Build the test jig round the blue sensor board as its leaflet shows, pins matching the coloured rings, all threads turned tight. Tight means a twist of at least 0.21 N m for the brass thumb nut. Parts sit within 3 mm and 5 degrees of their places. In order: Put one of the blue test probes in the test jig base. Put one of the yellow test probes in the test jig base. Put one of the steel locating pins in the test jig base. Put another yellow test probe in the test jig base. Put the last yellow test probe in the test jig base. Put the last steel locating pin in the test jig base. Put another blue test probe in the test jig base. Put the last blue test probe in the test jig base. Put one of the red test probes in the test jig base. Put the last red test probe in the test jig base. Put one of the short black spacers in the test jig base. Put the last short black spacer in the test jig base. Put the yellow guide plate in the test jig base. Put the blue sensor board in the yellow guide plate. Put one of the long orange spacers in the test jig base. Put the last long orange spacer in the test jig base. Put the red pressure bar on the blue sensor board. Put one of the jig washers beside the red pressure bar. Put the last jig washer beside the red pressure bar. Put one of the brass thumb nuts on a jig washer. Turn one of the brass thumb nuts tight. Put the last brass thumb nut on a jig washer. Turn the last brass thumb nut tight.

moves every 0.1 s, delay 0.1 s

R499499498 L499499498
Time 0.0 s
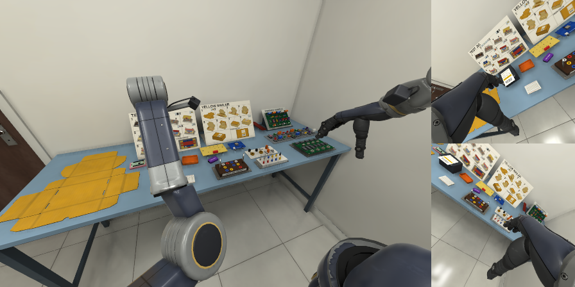C531 R594558345500600500465500594096t515488623i521606624m504606625r487607622l472604602e621565275 L460569358500600500535500406096t515512623i521394624m504394625r487393622l472396602e492571283

R499497498 L499497498
R499492499e500493501 L500492499e500493500
R499485499e500486501 L500485499e500486500
R500479498e500481501 L499479498e499480501
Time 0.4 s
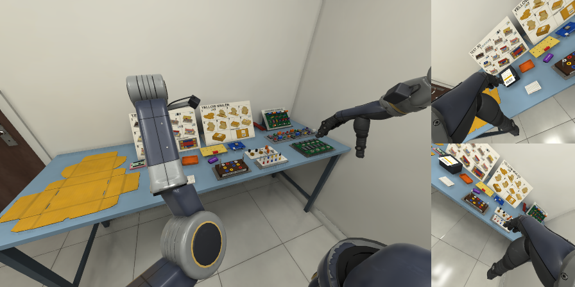C531 R594557345500600500465500594096t515488623i521606624m504606625r487607622l472604602e621565275 L461568358500600500535500406096t515512623i521394624m504394625r487393622l472396602e492571283

R500474498e500477502 L499475498e499477501
R499474498e500477502 L499475498e499476501
R499477498e500478501 L499477498e500478500
R499479499e500480500 L499479499e500479500
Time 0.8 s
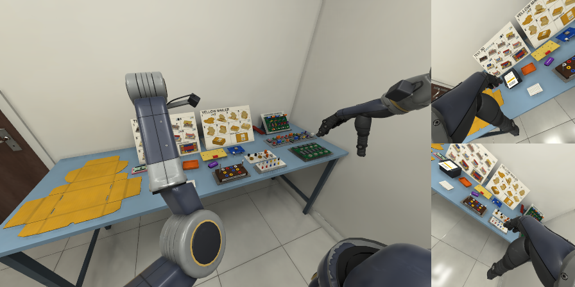C531 R594556345500600500465500594096t515488623i521606624m504606625r487607622l472604602e620565275 L460567358500600500535500406096t515512623i521394624m504394625r487393622l472396602e492571284

R499481499e500482500 L500482499e500482500
R499481498e500483501 L499482498e500483500
R499481498e500483501 L499481498e500482500
R499481498e500483500 L499481498e500481500
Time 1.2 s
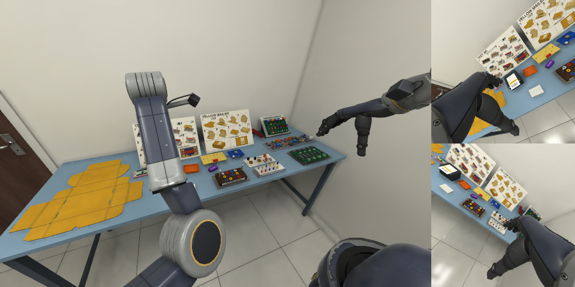C531 R594555345500600500465500594096t515488623i521606624m504606625r487607622l472604602e620564275 L460567358500600500535500406096t515512623i521394624m504394625r487393622l472396602e492570284

R499481498e500482500 L499482498e500482500
R500482499e500483500 L499482499e499482500
R500482499e500483500 L500482499e499482499
R499485498e500485499 L500485498e501484499
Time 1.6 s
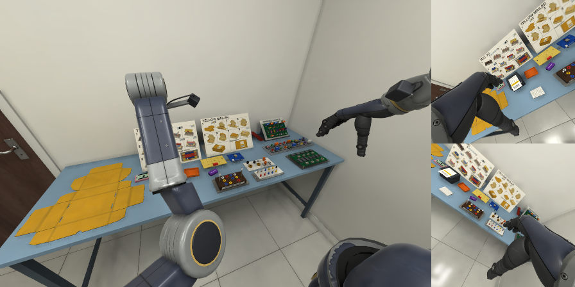C531 R595556345500600500465500594096t515488623i521606624m504606625r487607622l472604602e620565275 L460567358500600500535500406096t515512623i521394624m504394625r487393622l472396602e492571284

R499491498e500491499 L499491498e501490499
hold
hold
hold
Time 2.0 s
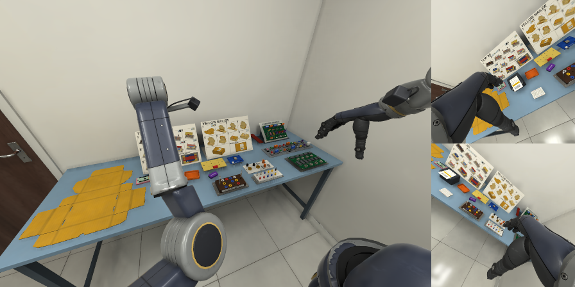C531 R594558345500600500465500594096t515488623i521606624m504606625r487607622l472604602e621565275 L460569358500600500535500406096t515512623i521394624m504394625r487393622l472396602e492571283

hold
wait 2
L500500499501500499500
L501501501502499498500
L501503502503497496500
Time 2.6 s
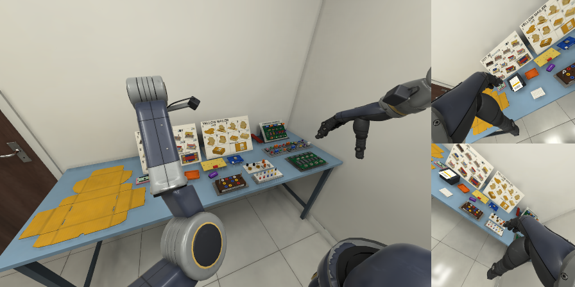C531 R594558345500600500465500594096t515488623i521606624m504606625r487607622l472604602e621565275 L460569358500600500535500406096t515512623i521394624m504394625r487393622l472396602e492571283

L501505504504496495500e498507501
L502506506505496493500e496513501
L502507507506495491500e496513501
L502508508507494490500e498514499
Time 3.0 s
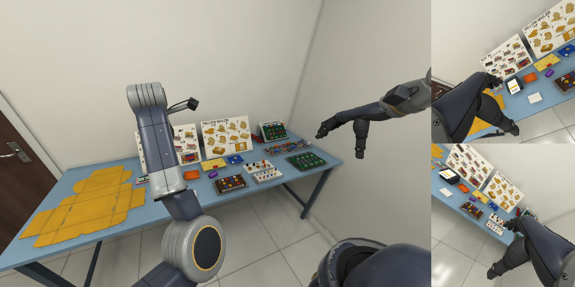C531 R594558345500600500465500594096t515488623i521606624m504606625r487607622l472604602e620565275 L462571361508599506540503408096t515512623i521394624m504394625r487393622l472396602e492574283

L503508509509493488500e497516499
L503508509510492486500e496520498
L503507509511491484500e496519498
R499499498 L502507510511490481500e495521497
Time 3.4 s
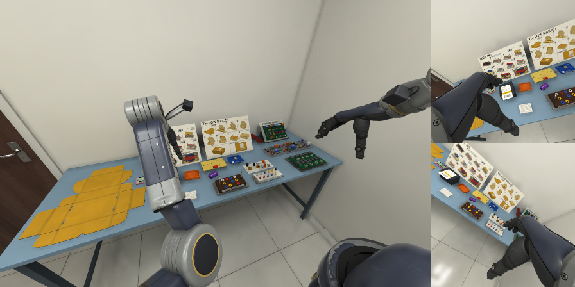C531 R594558345500600500465500594096t515488623i521606624m504606625r487607622l472604602e621565275 L464575366524595521550506414096t515512623i521394624m504394625r487393622l472396602e490582283

L502505509512490479500e494523496
L500503508512490478500e492526495
L499501506513490475500e491527494
L498498504514489473500e492528491
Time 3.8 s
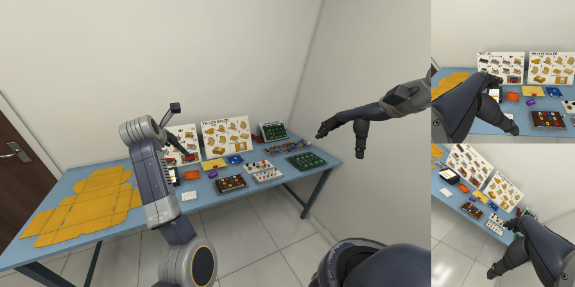C531 R594558345500600500465500594096t515488623i521606624m504606625r487607622l472604602e621565275 L466577372546578542565502424096t515512623i521394624m504394625r487393622l472396602e488592281

L495495501514489471500e489529490
L492491497515491469500e486530489
L488487493515492468500e483531488
L484483489515494469500e480530488
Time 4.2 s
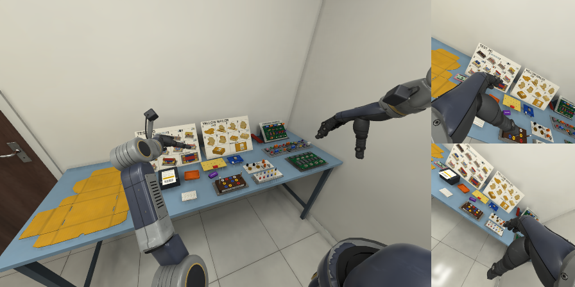C531 R594558345500600500465500594096t515488623i521606624m504606625r487607622l472604602e621565275 L465574374565541564574487434096t515512623i521394624m504394625r487393622l472396602e483605277

L480479485516497473500e475528490
L477475482516500481500e467526493
L475477483514502493500e461520497
L475483487510503505500e459512501
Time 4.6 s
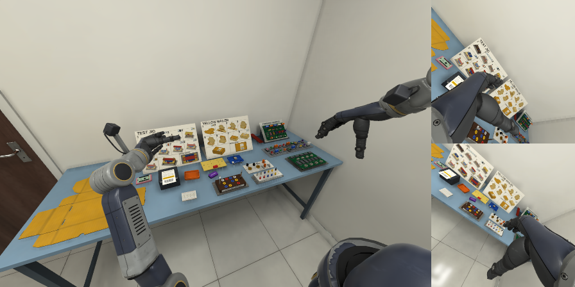C531 R594558345500600500465500594096t515488623i521606624m504606625r487607622l472604602e621565275 L457563369569498572570475433096t515512623i521394624m504394625r487393622l472396602e471617272

L477490491507503514500e459507503
L478496493505502520500e460504502
L478501493503502522500e460503499
L477506492502502522500e459503496
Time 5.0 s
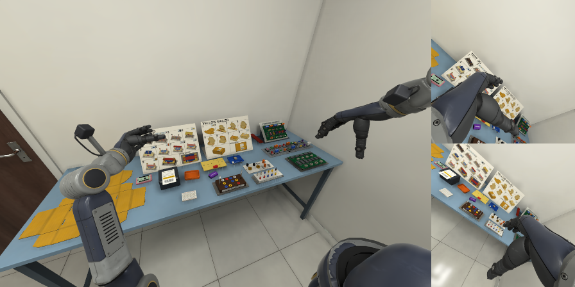C531 R595558345500600500465500594096t515488623i521606624m504606625r487607622l472604602e621565275 L447558364572502569569495428096t515512623i521394624m504394625r487393622l472396602e454622273

L476511492501503522500e459503493
L475515491499503521500e460502490
L475518489498503521500e461502486
L474522488497503520500e463502483
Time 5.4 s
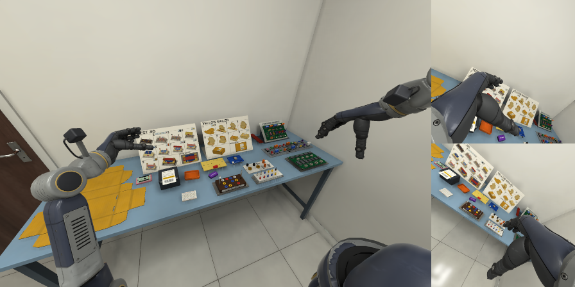C531 R595558345500600500465500594096t515488623i521606624m504606625r487607622l472604602e621565275 L437564361570526567564518425096t515512623i521394624m504394625r487393622l472396602e435623269

L474526486496503519500e465502480
L474528484495504518500e467502477
L473530483495504517500e470501474
L472533481494505516500e473501472
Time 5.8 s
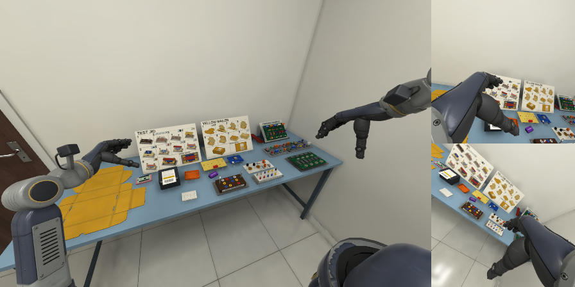C531 R595558345500600500465500594096t515488623i521606624m504606625r487607622l472604602e621565275 L426576356562550561552531421096t515512623i521394624m504394625r487393622l472396602e420624260

L473535478493505514500e475501471
L474535476493505513500e478501469
L476534474493505511500e481500468
L477534472493505510500e484500468
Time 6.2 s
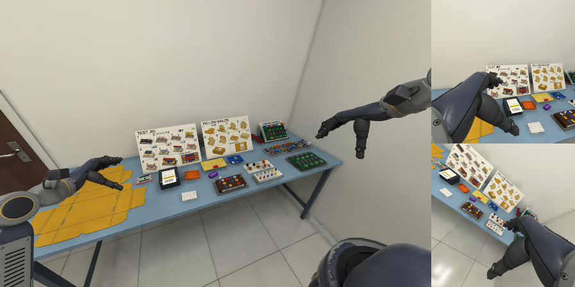C531 R595558345500600500465500594096t515488623i521606624m504606625r487607622l472604602e621565275 L414593346552569550539533414096t515512623i521394624m504394625r487393622l472396602e409625247

L479534471493506508500e488500468
L481534470493506506500e491500468
L483532469494506505500e493500468
L485530469495505504500e495500469
